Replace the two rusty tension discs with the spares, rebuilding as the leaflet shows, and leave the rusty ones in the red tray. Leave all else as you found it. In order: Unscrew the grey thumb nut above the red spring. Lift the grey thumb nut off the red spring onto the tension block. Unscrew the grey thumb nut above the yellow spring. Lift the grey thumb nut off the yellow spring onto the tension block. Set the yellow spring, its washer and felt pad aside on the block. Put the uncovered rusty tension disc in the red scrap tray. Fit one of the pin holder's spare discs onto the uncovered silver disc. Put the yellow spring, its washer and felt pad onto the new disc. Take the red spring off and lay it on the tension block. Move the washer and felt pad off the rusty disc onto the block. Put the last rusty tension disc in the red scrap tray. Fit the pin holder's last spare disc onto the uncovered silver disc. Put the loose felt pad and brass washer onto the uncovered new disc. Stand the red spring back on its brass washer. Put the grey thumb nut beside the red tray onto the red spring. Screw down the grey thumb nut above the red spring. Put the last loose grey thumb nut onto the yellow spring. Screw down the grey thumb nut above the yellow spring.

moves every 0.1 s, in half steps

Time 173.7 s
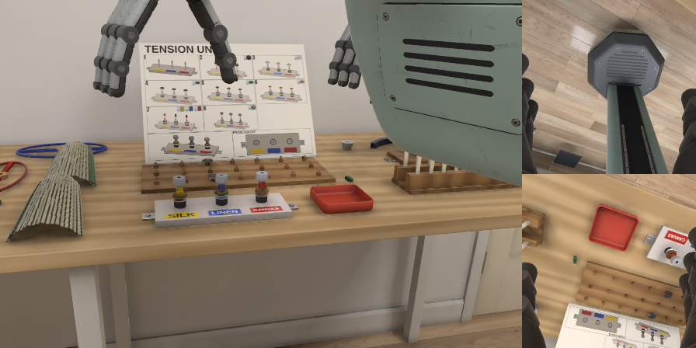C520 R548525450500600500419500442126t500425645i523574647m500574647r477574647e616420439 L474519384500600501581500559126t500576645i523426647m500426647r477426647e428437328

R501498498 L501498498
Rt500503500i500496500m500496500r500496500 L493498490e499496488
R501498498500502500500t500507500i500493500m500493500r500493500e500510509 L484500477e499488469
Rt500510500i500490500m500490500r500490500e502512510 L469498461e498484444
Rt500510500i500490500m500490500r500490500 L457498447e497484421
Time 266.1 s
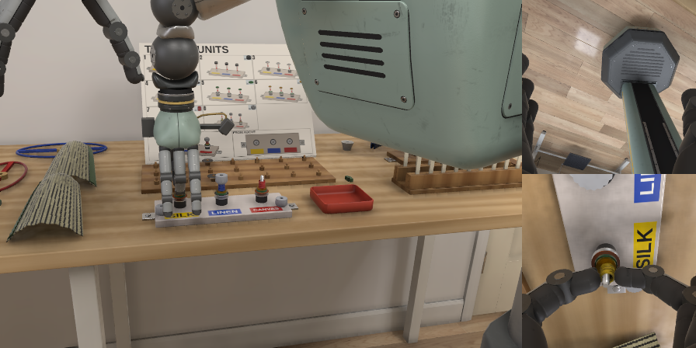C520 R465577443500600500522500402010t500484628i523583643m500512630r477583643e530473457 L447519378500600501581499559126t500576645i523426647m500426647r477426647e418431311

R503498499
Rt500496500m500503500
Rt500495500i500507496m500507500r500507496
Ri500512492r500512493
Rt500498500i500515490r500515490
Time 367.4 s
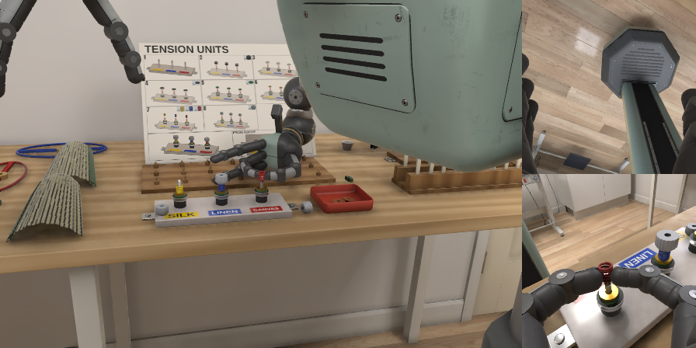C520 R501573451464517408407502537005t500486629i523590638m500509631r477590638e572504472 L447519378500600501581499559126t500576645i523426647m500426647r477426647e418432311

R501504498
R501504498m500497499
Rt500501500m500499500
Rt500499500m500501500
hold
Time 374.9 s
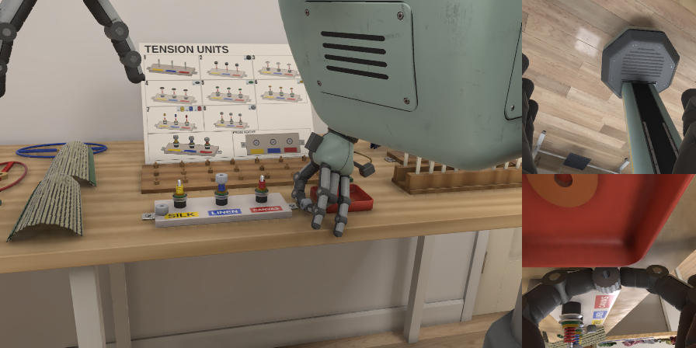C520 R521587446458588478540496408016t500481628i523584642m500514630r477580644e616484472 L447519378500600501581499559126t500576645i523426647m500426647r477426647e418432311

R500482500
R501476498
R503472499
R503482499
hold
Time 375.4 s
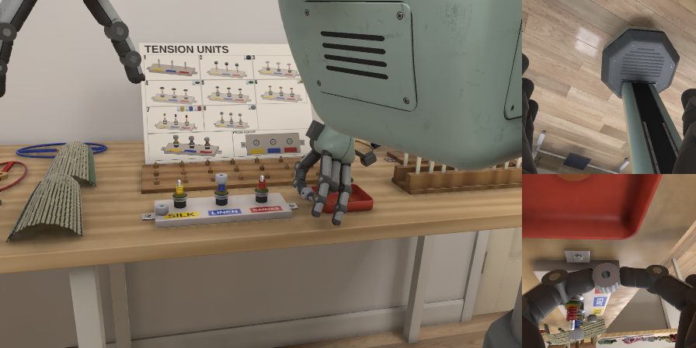C520 R522581447458588479540497408016t500481628i523578644m500514630r477578645e618482472 L447519378500600501581499559126t500576645i523426647m500426647r477426647e418432311

hold
hold
R501476498
R501450498
R501426498501502498500
R499412497501508494500e501452498
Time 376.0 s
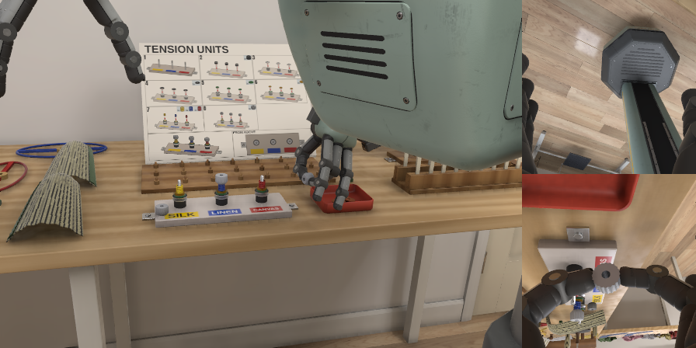C520 R521572447458588479539497408016t500481628i523578644m500514630r477578645e620478471 L447519378500600501581499559126t500576645i523426647m500426647r477426647e418432311

R491428500504530478500e451446515
R482454505505554460500e393444530
R476478509502570448500e351442532
R472492513496578443500e332448519
R473496516486582440500
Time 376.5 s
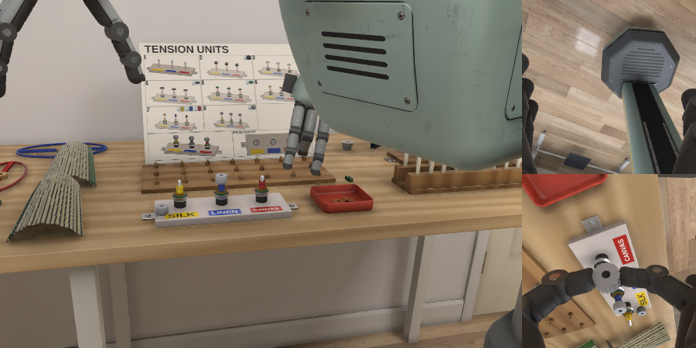C520 R517561449486599494487492401016t500481628i523578644m500514630r477578645e592463476 L447519378500600501581500559126t500576645i523426647m500426647r477426647e418432311

R475496515477584441500e363478491
R477498516466586445500e388484485
R477498520458584454500e422502488
R478498523451584464500e457534498
R481502522443584471500e480552504
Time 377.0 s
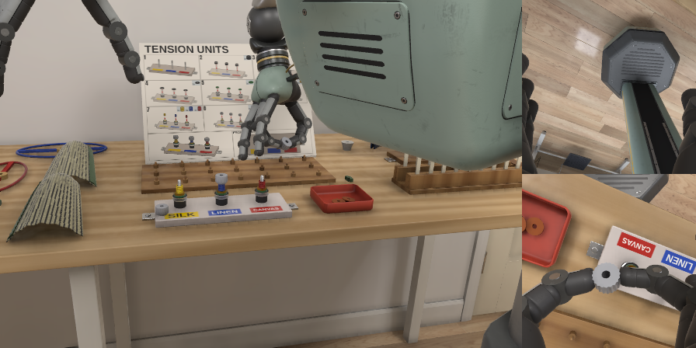C520 R511560454515589457416488447016t500481628i523578644m500515630r477578645e568463474 L447519378500600501581499559126t500576645i523426647m500426647r477426647e418432311

R486512520440580483500e513568510
R489522519440576492500e539590511
R496550514447558500500
R501578507459538507500
R504578500470522508500
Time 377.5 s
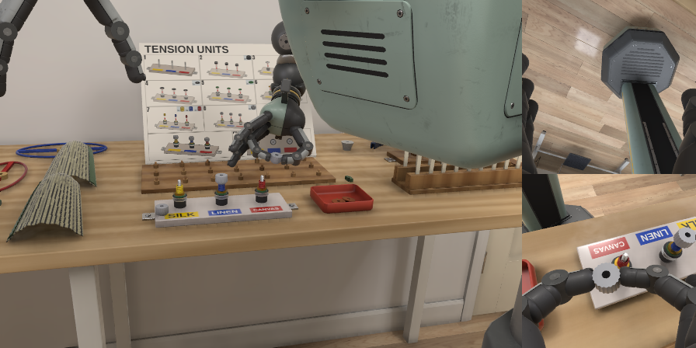C520 R507570458482555418402485511016t500481628i523578644m500515630r477578645e573486476 L448519378500600501581499559126t500576645i523426647m500426647r477426647e418432311

R504556497481512507500
R502530496491506505500
hold
hold
hold
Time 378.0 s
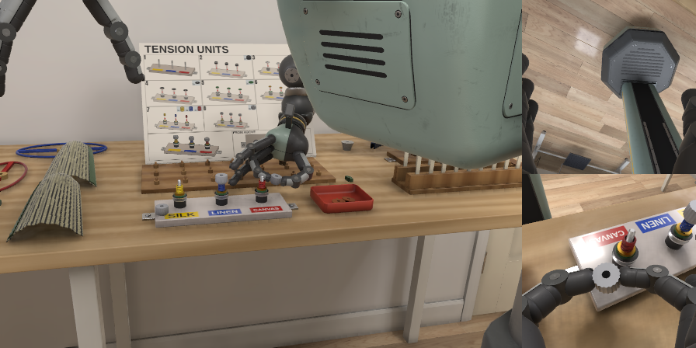C520 R507578457476546415403483518016t500481628i523578644m500515630r477578645e571494474 L447519378500600501581499559126t500576645i523426647m500426647r477426647e418432311

R502508496
R504520495
R504522495
R504516497
R502512496
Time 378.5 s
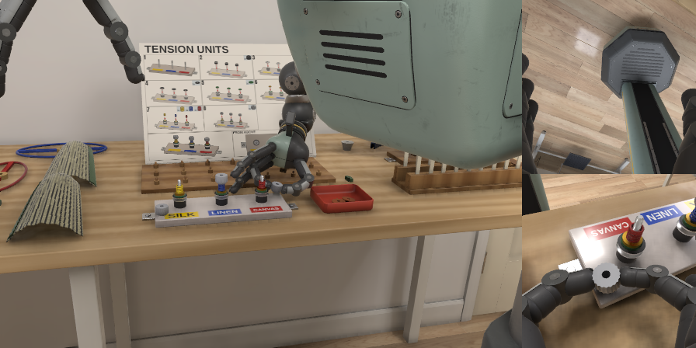C520 R508582457476546415403483518016t500481628i523578644m500515630r477578645e570497474 L447519378500600501581499559126t500576645i523426647m500426647r477426647e418432311

R501510498
R503506499
hold
hold
hold
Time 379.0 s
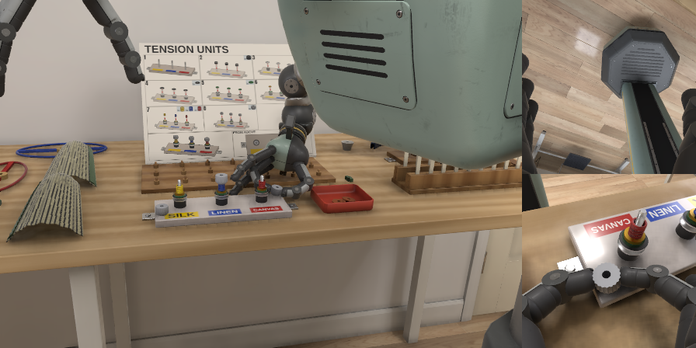C520 R508584457476546415403483518016t500481628i523578644m500515630r477578645e569498473 L447519378500600501581499559126t500576645i523426647m500426647r477426647e418432311

hold
R503500499t500505498m500491497r500499500
Rt500502499m500497499r500499500
Rt500499500m500500499r500501500
Rm500500499r500501500
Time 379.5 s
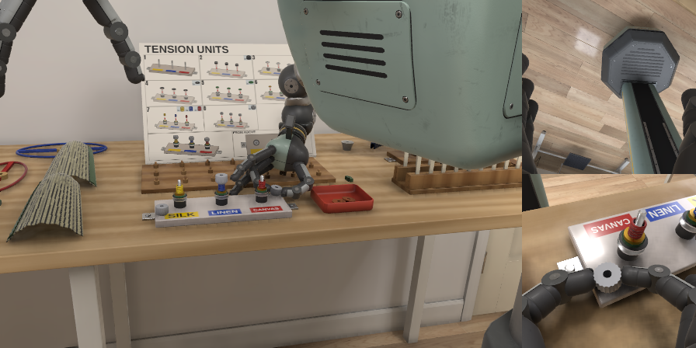C520 R508584457476546415403483518018t500481628i523578644m500516631r477579645e569498473 L447519378500600501581499559126t500576645i523426647m500426647r477426647e418432311

Rt500499500m500500499
Rt500498500m500500499
Rt500496500i500503499m500503499r500503499
Rt500491502i500510495m500508499r500510495
Rt500491502i500513493m500508500r500514492
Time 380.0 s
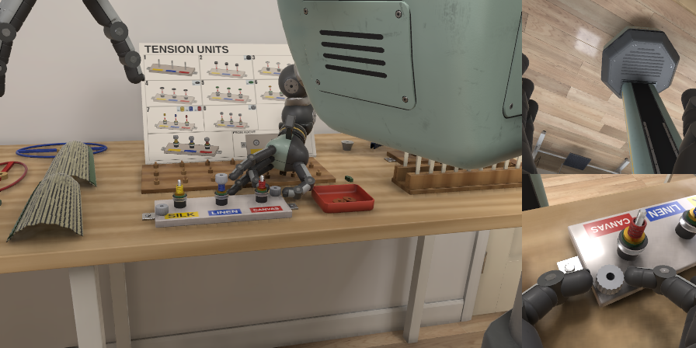C520 R508584457476546415403483518027t500476628i523584642m500521630r477585642e569498473 L447519378500600501581499559126t500576645i523426647m500426647r477426647e418432311

Rt500491502i500514492m500505500r500516489
Rt500493502i500512492m500501501r500512491
Rt500496501i500510493r500510493
Rt500498500i500508494r500506495
hold
